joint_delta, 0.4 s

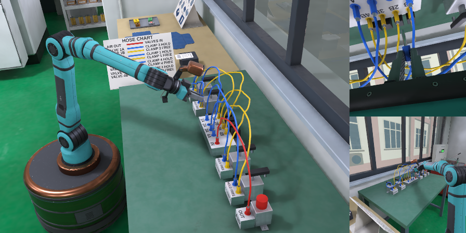R joints 12 6 95 53 46 -70, 863 -42 189, 71 43 -56, -52 86 1, 13. Base. Camera 1270 -1344 1001, -32 77 -55, 94 34 -7

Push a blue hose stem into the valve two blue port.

R500532566693421302488 B500500500
